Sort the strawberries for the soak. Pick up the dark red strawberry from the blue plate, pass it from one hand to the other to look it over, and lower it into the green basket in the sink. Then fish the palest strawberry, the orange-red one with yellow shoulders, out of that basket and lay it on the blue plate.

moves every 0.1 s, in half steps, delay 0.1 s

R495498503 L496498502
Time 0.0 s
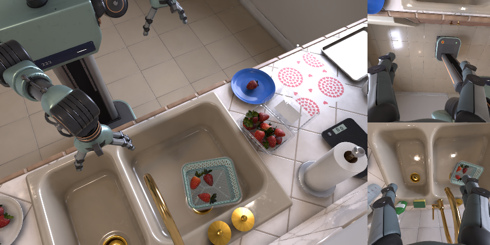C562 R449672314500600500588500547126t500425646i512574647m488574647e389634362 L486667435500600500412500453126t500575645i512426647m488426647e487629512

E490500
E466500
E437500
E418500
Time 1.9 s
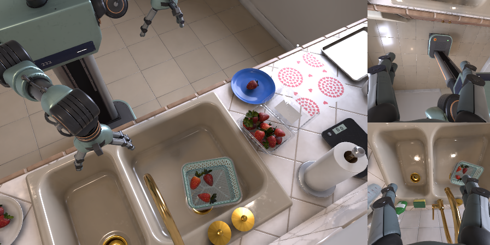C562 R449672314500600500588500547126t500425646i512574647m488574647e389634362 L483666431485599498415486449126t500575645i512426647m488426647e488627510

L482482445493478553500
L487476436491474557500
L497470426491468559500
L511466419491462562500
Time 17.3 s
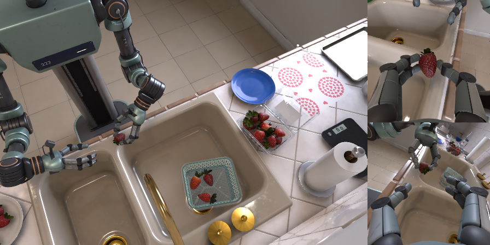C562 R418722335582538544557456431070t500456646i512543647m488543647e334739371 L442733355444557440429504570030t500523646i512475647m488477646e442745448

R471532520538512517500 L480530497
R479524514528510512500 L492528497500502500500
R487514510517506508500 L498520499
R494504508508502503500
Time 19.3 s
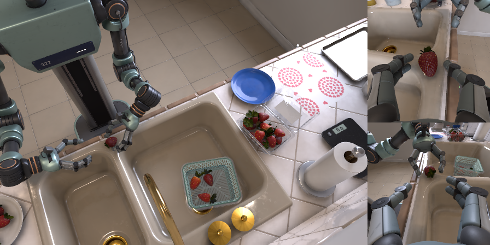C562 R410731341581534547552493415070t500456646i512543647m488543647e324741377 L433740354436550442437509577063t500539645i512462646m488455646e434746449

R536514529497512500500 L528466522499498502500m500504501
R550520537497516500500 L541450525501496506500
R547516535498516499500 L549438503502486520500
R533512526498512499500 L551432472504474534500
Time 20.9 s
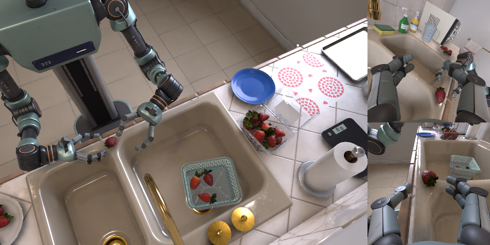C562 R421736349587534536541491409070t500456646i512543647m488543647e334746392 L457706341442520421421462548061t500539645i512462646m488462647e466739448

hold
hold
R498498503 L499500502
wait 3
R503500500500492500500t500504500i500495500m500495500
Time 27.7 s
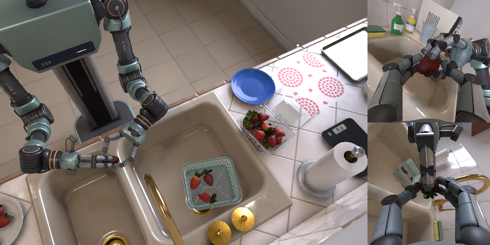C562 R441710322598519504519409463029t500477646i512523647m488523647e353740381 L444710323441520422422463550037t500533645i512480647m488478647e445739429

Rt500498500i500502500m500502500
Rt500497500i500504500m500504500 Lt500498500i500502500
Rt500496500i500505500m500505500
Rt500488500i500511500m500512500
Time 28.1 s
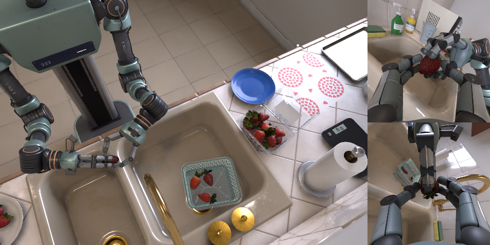C562 R441710322598519504519409463034t500474646i512526647m488525647e353740381 L443710323441520422422463550034t500531645i512480646m488480646e444739429

Rt500488500i500511500m500511500 Lt500497500
hold
hold
hold
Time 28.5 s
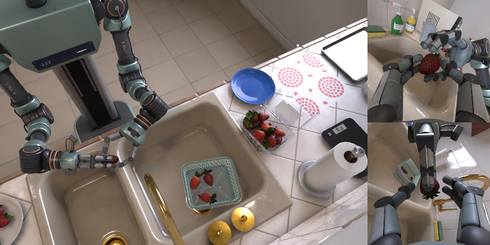C562 R441710322598519504519409463057t500463646i512536647m488536647e353740381 L443710323441520422422463550034t500531645i512481646m488480646e444739429

hold
R498498503
R488496503
R472492500 L500498503
R446488498 L508496512
R423484497 L521496519501496498500
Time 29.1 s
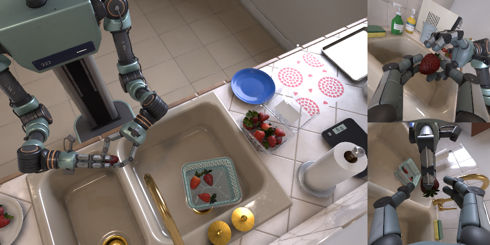C562 R439709322598519504519409463058t500462646i512537647m488537647e350740380 L444710324441520422422463550033t500531645i512481646m488480646e445739429

R414482498 L547502522508488493500
R419482499 L571510521514482488500
R439486500 L588516514518476487500
R462490500 L596522508522470485500
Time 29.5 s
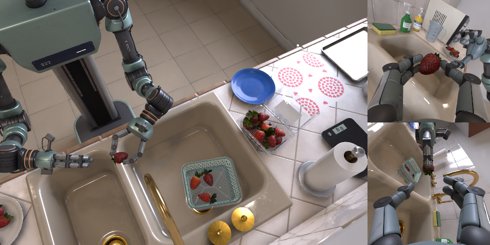C562 R422706322598519504519409463058t500462646i512537647m488537647e328740374 L453711327448527419417464542033t500531645i512481646m488480646e453739433

R483496502 L597526503522470485500
L597524503522470485500
L600526503524468483500
L597524503522470482500
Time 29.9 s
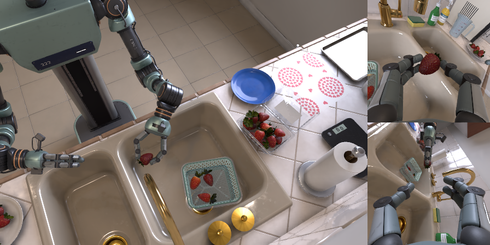C562 R417705321598519504519409463058t500462646i512537647m488537647e320738372 L475717328469545416407469518033t500531645i512481646m488480646e464737436

L596524505524470483500t500496499i500502499m500504499
L594524504524470483500t500497499
L596526502522468482500m500503500
L598526502522468482500i500501500
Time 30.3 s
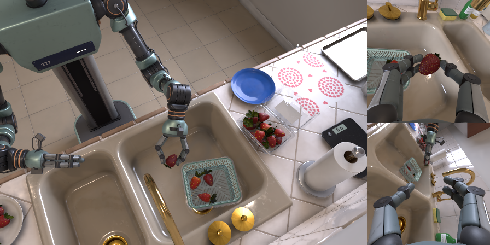C562 R417705321598519504519409463058t500462646i512537647m488537647e320738372 L496723328494561421402480492033t500531645i512481646m488481646e471733433

L596524502524470483500t500496499
L596526502524470483500i500502500m500504499
L591534501522470482500
L587544500521472483500
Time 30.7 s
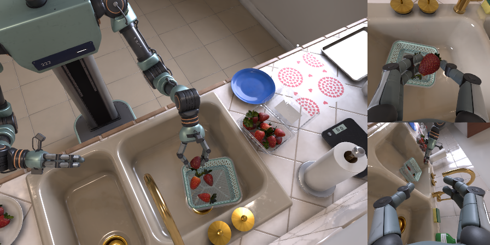C562 R417705321598519504519409463058t500462646i512537647m488537647e320739372 L517730329518573434405495469033t500531645i512481646m488480647e474728427

L573560502518476487500
L557576502513480490500
L534588502508488493500
L514588501504494495500
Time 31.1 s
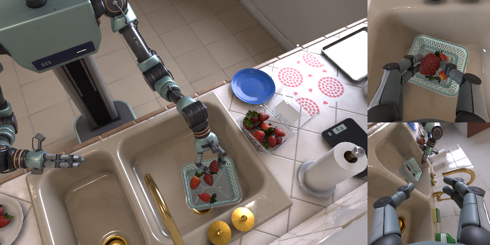C562 R417705321598519504519409463058t500462646i512537647m488537647e320739372 L534742329536578449412509453033t500531645i512481646m488481647e474724423

L504568501
L499542502t500497500i500501500
L499516502
hold
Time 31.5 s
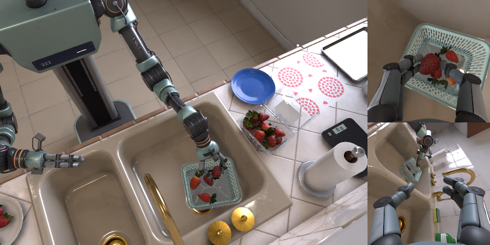C562 R417705321598519504519409463058t500462646i512537647m488537647e320739372 L537757329539578451414512451033t500531645i512481647m488481647e472727424

L499498502
hold
hold
L500508500
L502522497
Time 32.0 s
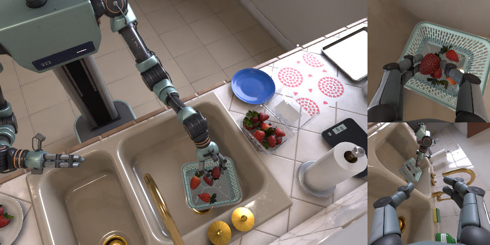C562 R417705321598519504519409463058t500462646i512537647m488537647e320739372 L536758329539578451414512451033t500531645i512481647m488481647e472727424

L507542491
L511556486
L511562486502500501500
L511562486
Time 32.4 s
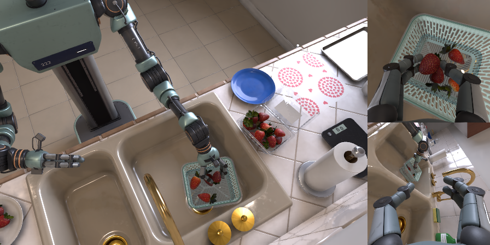C562 R417705321598519504519409463058t500462646i512537647m488537647e320739372 L538768327538579452414512451033t500531645i512481647m488481647e472725422

L510554487
L509548489
L508536493
L505526497i500502499
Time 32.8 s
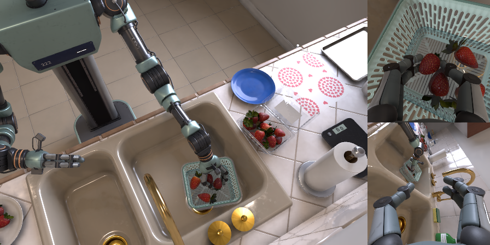C562 R417705321598519504519409463058t500462646i512537647m488537647e320739372 L541780323538579452414512451033t500531645i512481647m488481647e473720417

L502516497
L500510500
L499504502
hold
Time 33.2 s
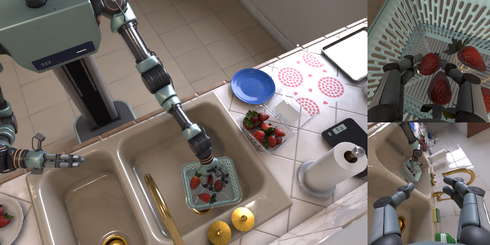C562 R417705321598519504519409463058t500462646i512537647m488537647e320738372 L542784322538579452414512451031t500530645i512481646m488483646e475717414

hold
hold
Lt500496499i500503499m500503499
hold
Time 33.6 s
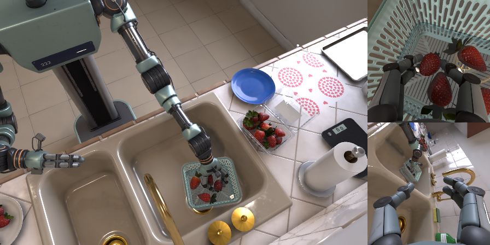C562 R417705321598519504519409463058t500462646i512537647m488537647e320739372 L541784322538579452414512451031t500530645i512481646m488483646e475716413

hold
Lt500497500i500502500m500502500
hold
hold
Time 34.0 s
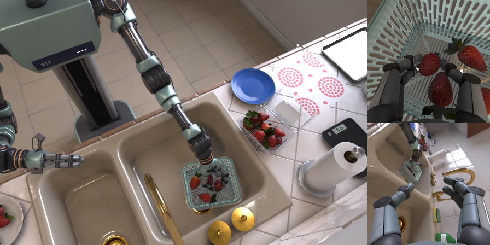C562 R417705321598519504519409463058t500462646i512537647m488537647e320739372 L541784322538579452414512451030t500530645i512481646m488483646e475716413

Lt500496499i500504499m500503499
hold
hold
Lt500498500i500501500m500500499
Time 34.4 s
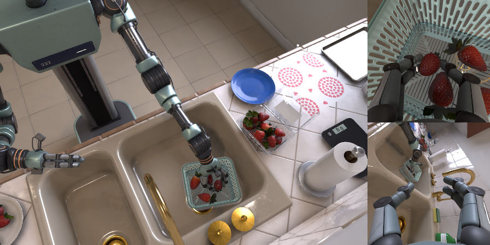C562 R417705321598519504519409463058t500462646i512537647m488537647e320739372 L541784322538579452414512451030t500530645i512482646m488484646e475716413

Lt500503500i500491500m500490500
Lt500507500i500483500m500482500
Lt500508500i500483500m500481500
Lm500487500
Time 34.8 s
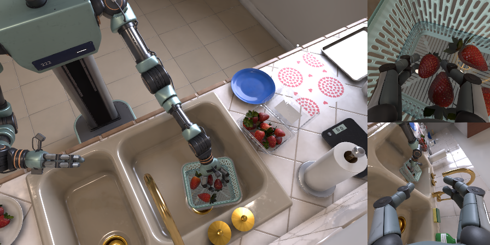C562 R417705321598519504519409463058t500462646i512537647m488537647e320739372 L541784323538579452414512451045t500534645i512471647m488472646e475717413

hold
hold
hold
L498492503
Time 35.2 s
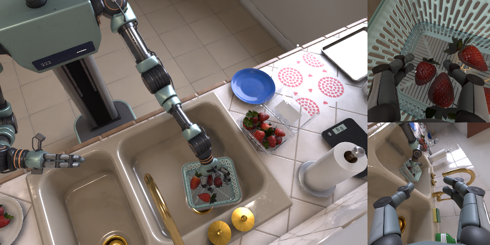C562 R417705321598519504519409463058t500462646i512537647m488537647e320739372 L542784323538579452414512451057t500538645i512464646m488463646e475716413

L496484505
L493466512
L488444518
L483428522501504498500
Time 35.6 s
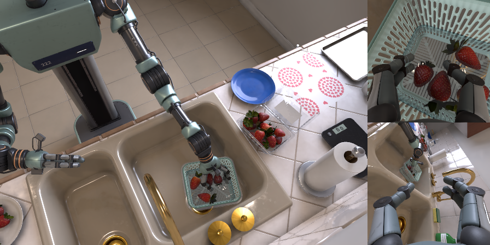C562 R417705321598519504519409463058t500462646i512537647m488537647e320739372 L541779324538579452414512451057t500538645i512464646m488463646e474719416

L478418524504508498500
L473430522511520499500
L467450519522536497500
L462468518527550498500
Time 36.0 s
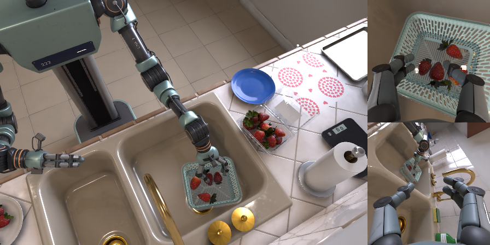C562 R417705322598519504519409463058t500462646i512537647m488537647e320738372 L535765328534581453409515461057t500538645i512464646m488463646e472725422

L462478516527554498500
L462480516526556500500
L462480516523556500500
L462480518517556501500
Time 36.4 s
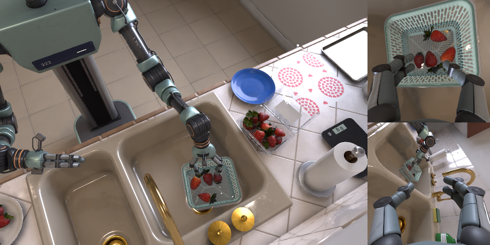C562 R417705321598519504519409463058t500462646i512537647m488537647e320739372 L527760332518590459402520502057t500538645i512464646m488463646e474724421

L463478517514554501500
L472482513512542502500
L480486509507528501500
L489494507504516501500
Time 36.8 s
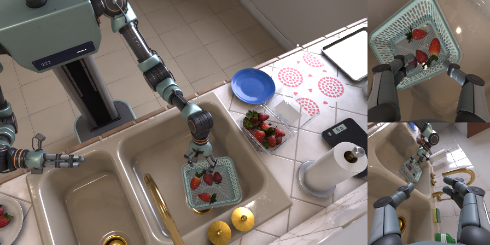C562 R417705321598519504519409463058t500462646i512537647m488537647e320739372 L520757335504593465409518537057t500538645i512464646m488463646e475722420

hold
L499498502
hold
hold
